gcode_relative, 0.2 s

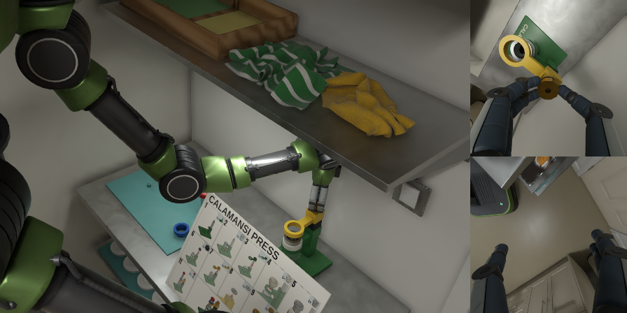R 601 -220 114, 0 0 -100, 100 0 0, 126, tips 0 -75 146, 12 74 147, -12 74 147. L 655 365 217, -1 0 -100, 33 94 -1, 24, tips 0 22 144, 12 -20 146, -12 -19 146. Base. Camera 330 -596 1088, 8 80 -59, 100 -7 4

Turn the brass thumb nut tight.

T2 G91 G1 X0.4 Y-0.4 Z0.2 A-0.1 B0.2 C-19.7 S9.5
T2 M100 (thumb) 0.0 -1.4 0.2
T2 M100 (middle) 0.0 1.0 -0.1
